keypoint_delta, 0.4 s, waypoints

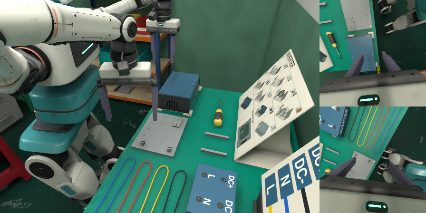R -94 391 517, 0 100 0, -100 0 3, 128. L 7 366 895, 0 100 0, -95 0 32, 70. Base. Camera 579, -1 57 82, 100 3 0

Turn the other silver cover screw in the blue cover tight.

done
